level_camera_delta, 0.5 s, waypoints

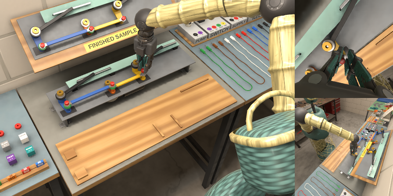R 17 976 1049, 0 100 0, 89 0 -45, 16. Camera 1120, 2 75 66, 100 -3 0

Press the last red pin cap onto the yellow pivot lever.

R501507500500501500484
